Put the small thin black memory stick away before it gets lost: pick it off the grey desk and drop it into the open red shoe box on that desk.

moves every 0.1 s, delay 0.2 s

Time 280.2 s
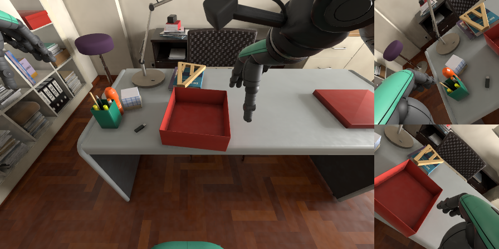C547 R530550315500600499500501600096t515488623i521606624m504606625r487607622l472604602e602546281 L415538325500600499501499400096t515512623i521394624m504394625r487393622l472396602e379547251

hold
Lm500502500
Li498500500m500519499r500511501l500502501
Li496500500m500544485r500542494l502524507
Li495500500m501556462r502564467l506554496
Li496500500m502543456r503553448l507562468
Lm502520467r502525452l504540454
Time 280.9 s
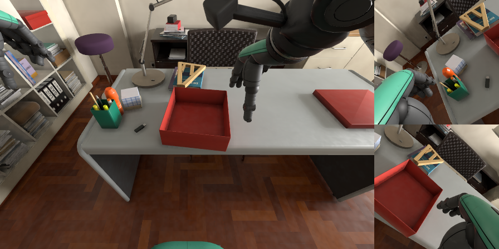C547 R530550315500600499500501600096t515488623i521606624m504606625r487607622l472604602e602546281 L415538325500600499501499400087t515512623i518395624m504426619r487420621l473409608e379547251

Lm501505486l502513464
Lm501501493
Li500503501m500500495r500500497l501500494
L503506503500498500500t500494501i500511501e499499498
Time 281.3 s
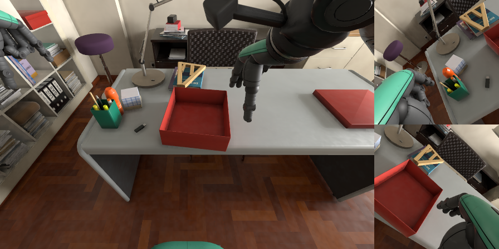C547 R530549315500600499500501600096t515488623i521606624m504606625r487607622l472604602e602546281 L415538325500600499501499400072t515512623i515395624m506457579r490460568l478461564e379547251

L507516507500496500500t500489502i500516500e497497494
L512528512500493500500t500488501i500514496e499501497
L515536516500490500500t500489500i500512489
L518543519500488500500t500490494i501512484
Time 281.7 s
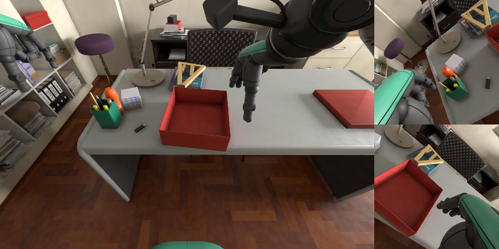C547 R530550315500600499500501600096t515488623i521606624m504606625r487607622l472604602e602546281 L417545328500600499507499400054t515503625i516411624m506457574r490460566l479461560e379547250

R500499500 L520546520500487500500t500489487i501511487
L521547521501487500500t501488483i501510493
L521547521501487500500t501490487i501508498
L520547520501487500500t501489493i500504500
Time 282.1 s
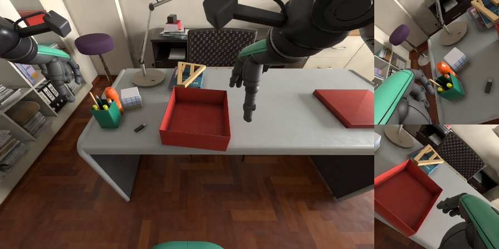C547 R530549315500600499500501600096t515488623i521606624m504606625r487607622l472604602e602546281 L425564336500600499524499403032t516488614i517425608m506457574r490460566l479461560e383555255

L520547520500487500500t499498499i500503499l500499499
L520548521500487500500t500492498i501510497m500500498r500500498l500500498
L520548521501487500500t500497499i500501500m500500501r500500501l500500499
L520547521501487500500m500500501r500500501
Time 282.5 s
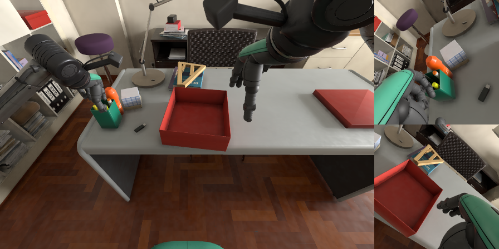C547 R530549315500600499500501600096t515488623i521606624m504606625r487607622l472604602e602546281 L434584345500600499542499409021t516480607i517432607m506457574r490460565l478461559e392565263

L520547521501487500500i499497501
L520546520501487500500t501499500i500498500
L519544519500488500500e529514514
L516539517500489500500t500499500e526510512
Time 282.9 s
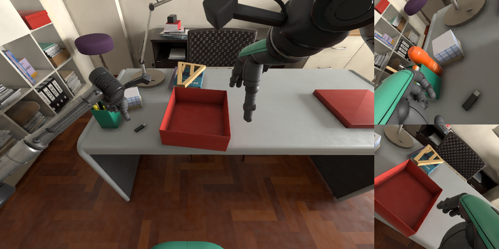C547 R530549315500600499500501600096t515488623i521606624m504606625r487607622l472604602e602546281 L442604354500600500558499419018t517477606i517431608m506457575r490460566l478461559e404573269

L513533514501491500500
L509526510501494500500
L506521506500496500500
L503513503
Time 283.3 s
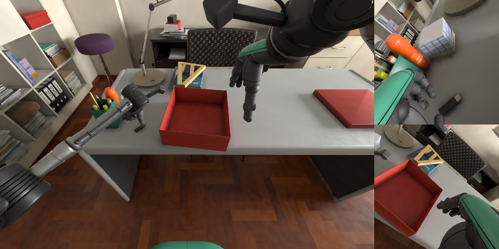C547 R530549315500600499500501600096t515488623i521606624m504606625r487607622l472604602e601546281 L447618359500600500568500426017t517475606i517430607m506457575r490460566l478461559e412576273

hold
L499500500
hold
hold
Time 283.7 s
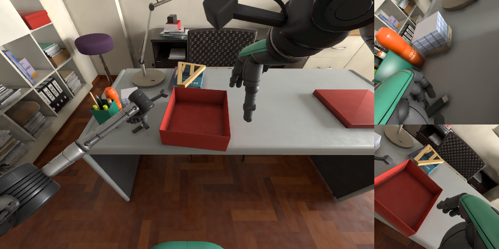C547 R530549315500600499500501600096t515488623i521606624m504606625r487607622l472604602e602546281 L448622360500600499569499428017t517475606i517430607m506457575r490460566l478461559e416578273

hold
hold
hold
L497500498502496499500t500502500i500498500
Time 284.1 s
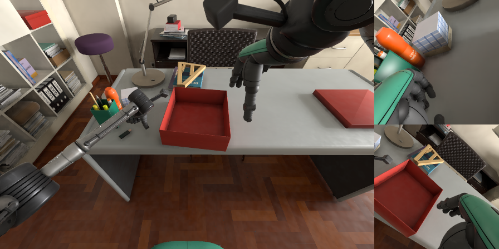C547 R530549315500600499500501600096t515488623i521606624m504606625r487607622l472604602e602546281 L448622360500600499569499428017t517475606i517430607m506457575r490460566l478461559e416578274

L494500495503492499500
L490499492504489498500
L488499491505486497500
L487500490506484497500
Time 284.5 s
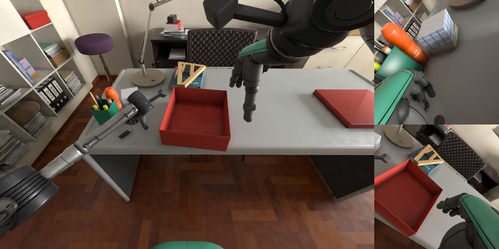C547 R530549315500600499500501600096t515488623i521606624m504606625r487607622l472604602e602546281 L446622359502600504576501435020t517477606i517429607m506457575r490460566l478461559e415579272

L486500489507484497500
L486501489506484497500
L486501489506483497500e495504491
L487501490506484497500e496503493
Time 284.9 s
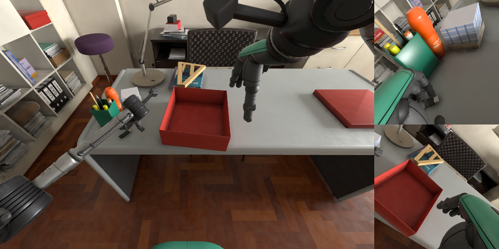C547 R530549315500600499500501600096t515488623i521606624m504606625r487607622l472604602e602546281 L441622355504599513588502452020t517477606i517429607m506457575r490460566l478461559e413582268

L487500492505485497500
L487501494504487497500
L489502496504490498500
L492505497503493499500
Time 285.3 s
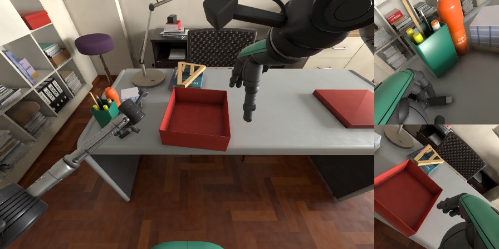C547 R530550315500600499500501600096t515488623i521606624m504606625r487607622l472604602e602546281 L436622352505597522596501473020t517477606i517429607m506457575r490460566l478461559e411583265

L495507498501495499500
L498506499
L499503500500499500500
L500500500
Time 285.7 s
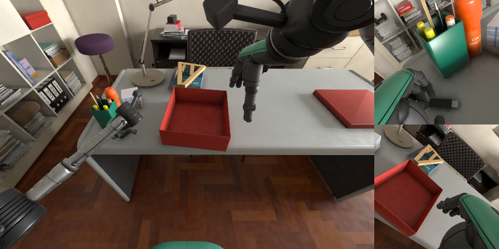C547 R530549315500600499500501600096t515488623i521606624m504606625r487607622l472604602e602546281 L432625351504597526599500483020t517477606i517429607m506457575r490460566l478461559e411585263

hold
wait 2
L493505502
L487510504
L487514503
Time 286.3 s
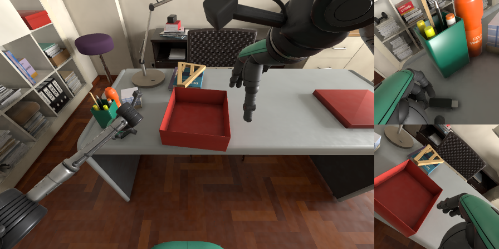C547 R530549315500600499500501600096t515488623i521606624m504606625r487607622l472604602e602546281 L432625351504597526599500483020t517477606i517429607m506457575r490460566l478461559e411585263

L493515501
L497513501
L500509501
L500505500
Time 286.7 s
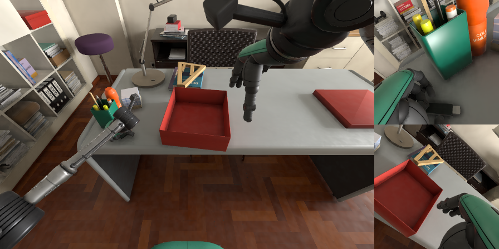C547 R530549315500600499500501600096t515488623i521606624m504606625r487607622l472604602e602546281 L428631352504597525599500483020t517477606i517429607m506457575r490460566l478461559e411586261

hold
hold
Lt500496501i500504501
hold
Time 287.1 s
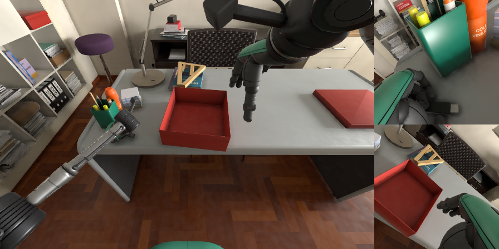C547 R530549315500600499500501600096t515488623i521606624m504606625r487607622l472604602e601546281 L428633352504597526599500483020t517477606i517429607m506457575r490460566l478461559e411586261

Li500505500
Lt500497500i500505500
Li500505500
Lt500497500i501505500
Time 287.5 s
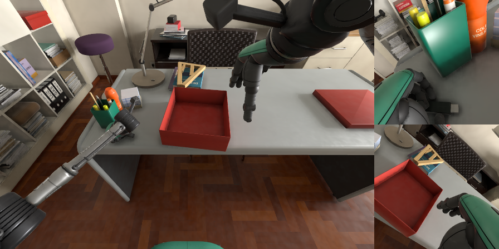C547 R530550315500600499500501600096t515488623i521606624m504606625r487607622l472604602e601546281 L428633352504597526599500483014t517474606i517434608m506457575r490460566l478461559e411586261

Lt500497500i501505500
L500501500500500500500t500497500i501505500
Lt500496500i500505500
Lt500501500i500501500
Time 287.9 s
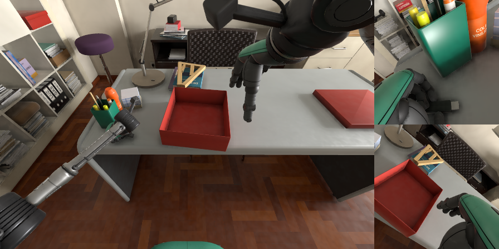C547 R530549315500600499500501600096t515488623i521606624m504606625r487607622l472604602e602546281 L428633352504596526599500483009t518471606i518439608m506457574r490460566l478461559e411586261

Lt500498499i500502498m500500498r500500498l501499499
Lt500497498i500503497m500500497r500500497l501499497
L500501499t500496498i500504498m500500497
Lt500497499i501504499m500500497r500500497
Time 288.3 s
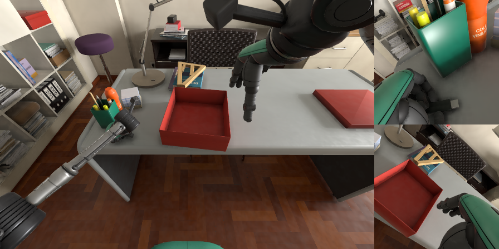C547 R530549315500600499500501600096t515488623i521606624m504606625r487607622l472604602e602546281 L428633352504596526599500483007t518470606i518440607m506457573r490460565l479461558e411586261

Lm500500497r500500497l500500498
Lm500500497l500500498
Lm500500497r500500497l500499498
L500499500
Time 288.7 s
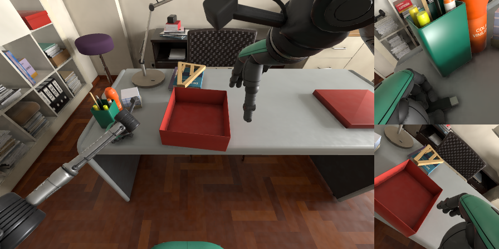C547 R530549315500600499500501600096t515488623i521606624m504606625r487607622l472604602e601546281 L428633352504596526599500483006t519469606i518439608m506456570r490460562l479460555e411586261

L500495500t499498499m500500497r500499498l500499498
L499490500t498499499
L499486500t498500499i500503498m500499499r500498499
L500483500r500499500l501500501e495494504
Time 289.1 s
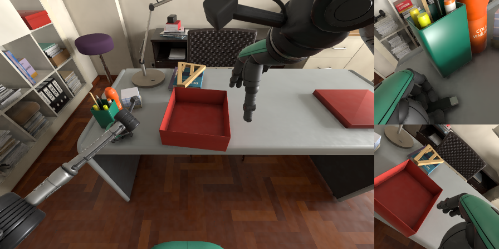C547 R530550315500600499500501600096t515488623i521606624m504606625r487607622l472604602e602546281 L428631352504597526599500483006t518469606i518439608m506456566r490459559l478459553e410586261

L501479500m500500502r500500501
L500481500t500499500
hold
hold
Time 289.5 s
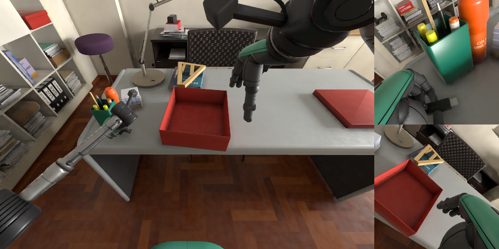C547 R530549315500600499500501600096t515488623i521606624m504606625r487607622l472604602e602546281 L428623352504596526599500483007t517470606i518440608m506456567r490459560l479459554e409584262

hold
L506490496500502500500
L512480492500506500500
L522474488501511500500
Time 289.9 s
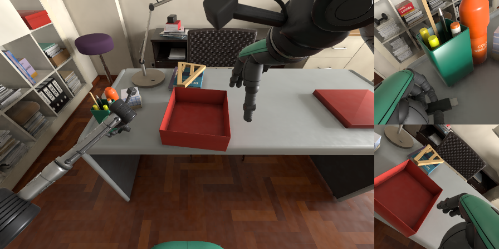C547 R530549315500600499500501600096t515488623i521606624m504606625r487607622l472604602e602546281 L428622352504597526599500483007t518469607i518439608m506456567r490459560l479459554e409583262

L532474486501515500500
L538475488501517500500
L541476493500519500500t500499499i501504499l500501501e502496507
L541476499500519500500i501503499e506494513
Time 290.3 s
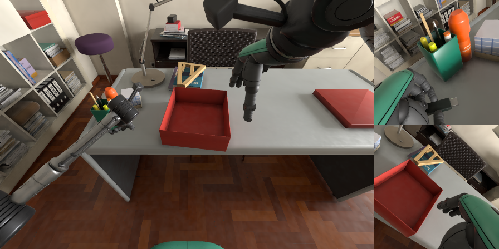C547 R530549315500600499500501600096t515488623i521606624m504606625r487607622l472604602e602546281 L439612347509596526594501466007t518469607i518440608m506456567r490459560l479459554e407583261

L541476504500519501500e510493517
L541477509499519501500i500503499
L541478513499520501500
L540482515499520500500
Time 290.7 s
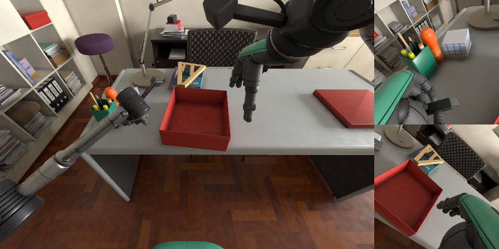C547 R530549315500600499500501600096t515488623i521606624m504606625r487607622l472604602e602546281 L457602348514596522581501442007t518469607i519440608m506456567r490459560l479460555e409581266

L540486516500519500500
L539492517500519500500
L538497516500519501500
L537503515500519500500i501504498e514493512
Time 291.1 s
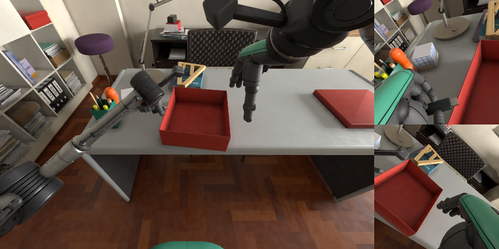C547 R530549315500600499500501600096t515488623i521606624m504606625r487607622l472604602e602546281 L474595354519597516562501421007t518469607i518440608m506456567r490459560l479460555e417578275

L536509514500519500500t499497498i501505498m500500499r500499499l500499499
L533515514500519499500t499496498i501506498m500499498
L532520514500519499500r500499498l500499498
L530526515501519499500
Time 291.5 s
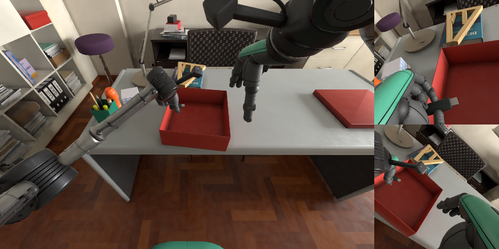C547 R530549315500600499500501600096t515488623i521606624m504606625r487607622l472604602e601546281 L489598360522597509538500407006t518469606i518440608m506456567r490459559l478460554e424575280

L528530515501519499500m500500499
L525533515501519499500
L522534515501518499500
L518536514501516499500
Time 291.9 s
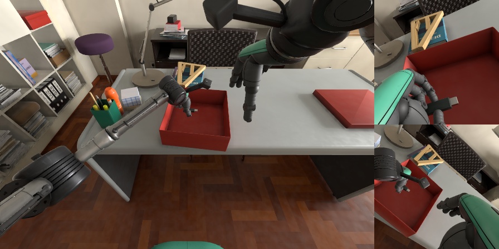C547 R530549315500600499500501600096t515488623i521606624m504606625r487607622l472604602e601546281 L503611367524597502507500400006t518469607i518440609m506455565r490458558l478459553e433575283

L515535513500513499500
L510532510500510499500
L506527506501506499500
L503522503501503499500
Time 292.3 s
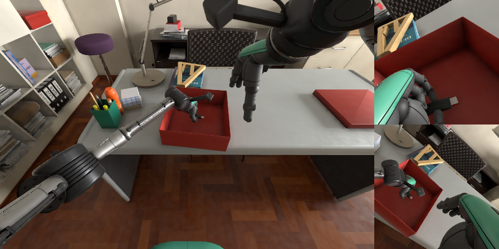C547 R530549315500600499500501600096t515488623i521606624m504606625r487607622l472604602e602546281 L509623372525597497488500401006t518469607i518440609m506456565r490458558l478459553e439575284

L501516501
L500508500t499499499i501505497
L499503500500500500500m500500501r500500501l501500501
Lm500500502r500500502
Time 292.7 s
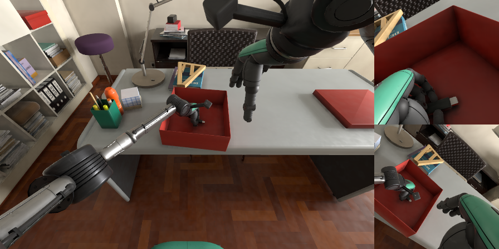C547 R530549315500600499500501600096t515488623i521606624m504606625r487607622l472604602e602546281 L511632373525597496483500401006t518469607i518440609m506456565r490458558l478459553e444576284

Lt499499499l501501502
Li501503498
Lt500499500i500501500m500500499r500500499l500500499
Lt500501500i500499500
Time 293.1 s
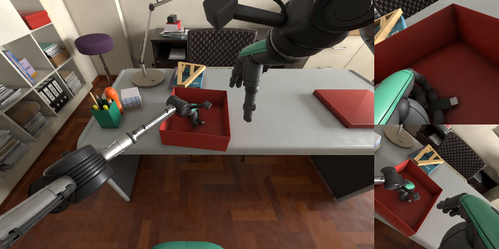C547 R530549315500600499500501600096t515488623i521606624m504606625r487607622l472604602e602546281 L511632373525597496483500401006t518469607i518440608m506456567r490458560l479459554e444576284

hold
Lt500503500i500498499
Lt500503501i500498500
Lt500504500i500496500
